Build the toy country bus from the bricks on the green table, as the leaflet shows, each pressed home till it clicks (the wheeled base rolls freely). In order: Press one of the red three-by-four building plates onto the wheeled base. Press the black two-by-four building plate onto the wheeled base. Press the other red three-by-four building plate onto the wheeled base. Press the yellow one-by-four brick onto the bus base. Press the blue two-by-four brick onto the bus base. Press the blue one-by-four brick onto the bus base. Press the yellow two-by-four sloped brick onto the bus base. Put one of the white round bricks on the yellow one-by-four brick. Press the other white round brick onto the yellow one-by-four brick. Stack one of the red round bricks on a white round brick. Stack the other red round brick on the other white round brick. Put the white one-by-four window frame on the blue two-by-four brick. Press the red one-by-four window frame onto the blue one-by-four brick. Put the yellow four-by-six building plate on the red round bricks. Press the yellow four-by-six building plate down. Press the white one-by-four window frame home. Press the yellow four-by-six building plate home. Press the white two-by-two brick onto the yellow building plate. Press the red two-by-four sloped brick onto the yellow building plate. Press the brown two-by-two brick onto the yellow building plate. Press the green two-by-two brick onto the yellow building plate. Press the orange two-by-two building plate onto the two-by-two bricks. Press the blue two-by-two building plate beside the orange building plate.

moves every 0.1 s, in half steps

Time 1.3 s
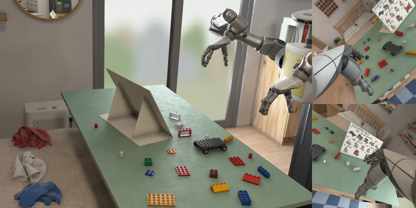C520 R584606702500600500402500479104t509490633i525612635m507613635r489613631e598570790 L628622583500600500598500521104t509510633i525388635m506387635r489387631e720624565

R498502496 L498504496
Li499500500m500502500
R498502499 L498502499i497500500m499521498r499511501
Li494500500m499547484r499545493
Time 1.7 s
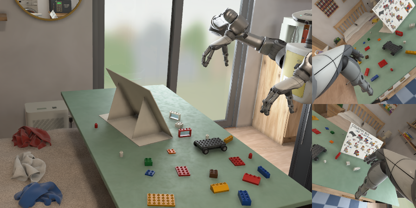C520 R585607702500600500402500479104t509490633i525612635m507613635r489613631e599570790 L628622583500600500598500522098t509510633i523388635m506403634r488396632e721624565

Li493500500m500557458r500562468
Lm501539455r501550444
Lm501515470r502521452
Lm501503488r501504476
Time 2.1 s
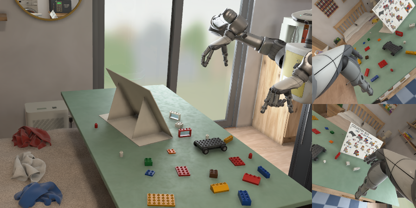C520 R584607702500600500402500479104t509490633i525612635m507613635r489613631e598570790 L628622583500600500598500521073t509510633i517389635m506453586r489456575e720624565

Lm500501494r500500493
Lm500500495
R497502512 Lr500500499
R496500534
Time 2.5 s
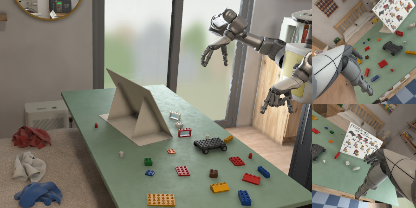C520 R584606704500600500402500479104t509490633i525612635m507613635r489613631e598570791 L628622583500600500598500521073t509510633i517389635m506453580r489457572e720624565

R494500562
R493500585
R491498598
R490498603
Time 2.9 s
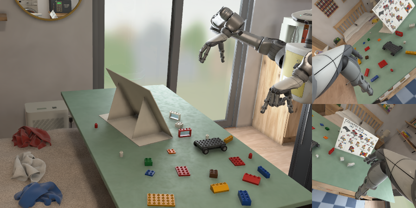C520 R583606723499600499402499479104t509490633i525612635m507613635r489613631e603571809 L628622583500600500598500521073t509510633i517389635m506453580r489457572e720625565

R492498604
R493498602
R492498604
R492498604
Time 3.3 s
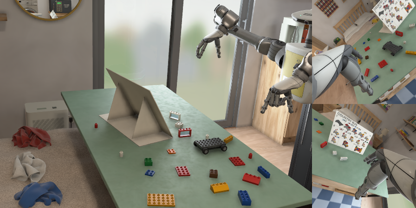C520 R582605746499600500402499479104t509490633i525612635m507613635r489613631e615573830 L628622583500600500598500521073t509510633i517389635m506453580r489457572e720625565

R489498604
R489498604
R492498604
R492498604
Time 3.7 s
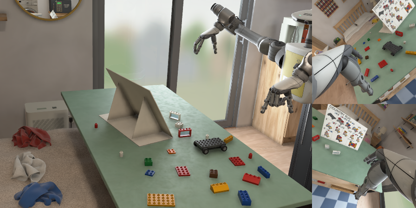C520 R581604769500600500402500478104t509490633i525612635m507613635r489613631e633574848 L628622583500600500598500521073t509510633i517389635m506453580r489457572e720625565

R492498604
R489496604
R490498603
R490498600
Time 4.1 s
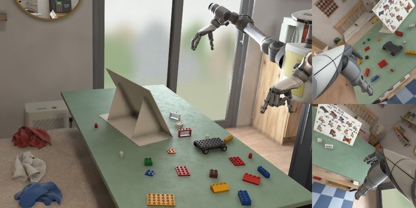C520 R579603789500600500402500478104t509490633i525612635m507613635r489613631e654572859 L628622583500600500598500521073t509510633i517389635m506453580r489457572e720625565

R493498585
R494498566
R493500542
R494502515
